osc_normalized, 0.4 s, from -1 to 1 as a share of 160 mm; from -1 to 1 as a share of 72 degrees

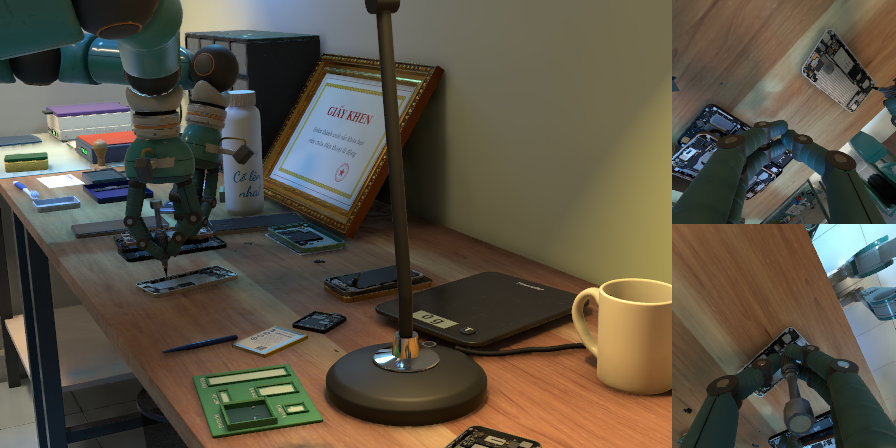R 491 -88 66, 0 0 -100, -88 48 0, 3, tips 0 -9 145, 12 9 146, -12 13 145. L 562 49 56, -29 -12 -95, -70 -65 29, 0, tips 0 6 145, 12 -4 146, -12 -3 146. Base. Camera 172 -1256 391, 43 87 -25, 90 -45 -2

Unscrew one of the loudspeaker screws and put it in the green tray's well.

[-0.017, 0.008, -0.002, 0.002, -0.006, -0.604, 1.00, 0.000, 0.000, 0.000, 0.000, 0.000, 0.000, 0.000, 0.000, 0.000, 0.000, 0.000, 0.000, 0.000, 0.000, 0.000, 1.00, 0.000, 0.000, 0.000, 0.000, 0.000, 0.000, 0.000, 0.000, 0.000, 0.000, 0.000, 0.000]
